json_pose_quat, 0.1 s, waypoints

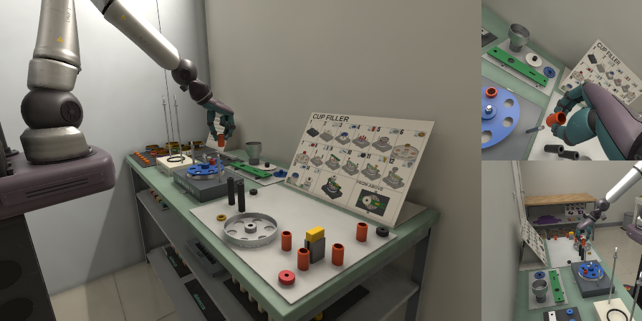R 511 -37 216, -1 -1 -100, 97 -25 -1, 16, tips 15 28 124, 24 60 125, 7 59 126, -10 42 56, -22 42 51. Base. Camera -37 -737 382, 64 71 -28, 73 -68 -5
{"arm": {"position": [0.511, -0.037, 0.216], "rotation": [0.002, -0.789, -0.614, 0.007], "gripper": 0.016, "thumb": [0.015, 0.028, 0.124], "index": [0.024, 0.060, 0.125], "middle": [0.007, 0.059, 0.126], "ring": [-0.010, 0.042, 0.056], "little": [-0.022, 0.042, 0.051]}, "base": [0.000, 0.000, 0.000]}

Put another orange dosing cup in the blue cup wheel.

{"arm": {"position": [0.519, 0.030, 0.217], "rotation": [0.005, -0.718, -0.696, 0.005], "gripper": 0.002, "thumb": [0.017, 0.041, 0.121], "index": [0.023, 0.053, 0.123], "middle": [0.006, 0.053, 0.123], "ring": [-0.010, 0.042, 0.057], "little": [-0.021, 0.041, 0.051]}}
